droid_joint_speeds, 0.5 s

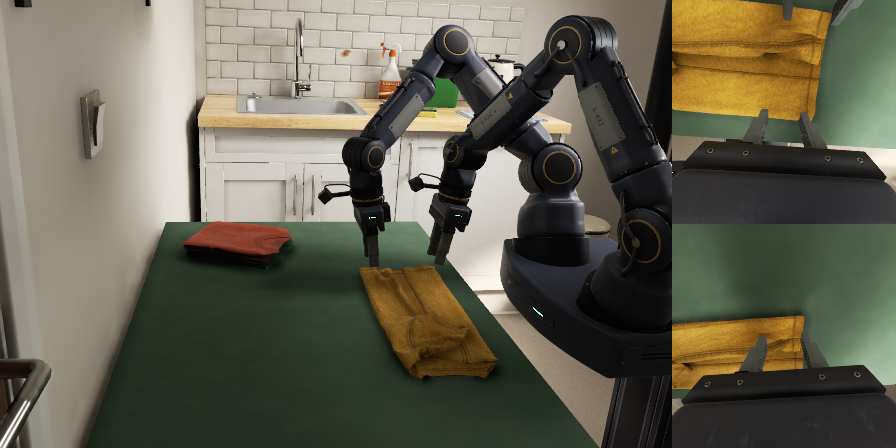R joints 7 40 15 100 -35 57 -149, 447 -185 54, -14 0 -99, -2 -100 0, 49. L joints -69 55 -14 100 -12 39 68, 311 -160 66, 17 0 -98, -1 -100 0, 45. Torso joints 451. Base. Camera 726 1060 551, -15 -94 -32, -99 14 4

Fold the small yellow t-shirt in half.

[0.01, 0.01, -0.01, 0.00, -0.01, -0.01, 0.00, 0.59, -0.02, 0.15, 0.02, -0.15, 0.02, 0.01, 0.04, 0.59, 0.000, 0.000, 0.000, 0.000]
